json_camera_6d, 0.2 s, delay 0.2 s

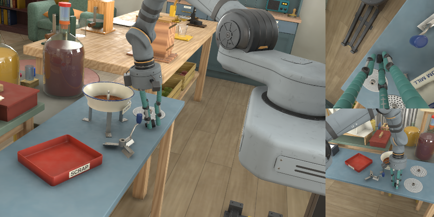R -36 47 1234, 10 91 41, -43 41 -80, 25. Camera 550, 12 -91 -39
{"arm": {"position": [-0.036, 0.047, 1.234], "rotation": [0.896, 0.093, -0.433, -0.431, 0.412, -0.803], "gripper": 0.025}}

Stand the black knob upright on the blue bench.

{"arm": {"position": [-0.037, 0.039, 1.230], "rotation": [0.896, 0.093, -0.433, -0.431, 0.412, -0.803], "gripper": 0.032}}
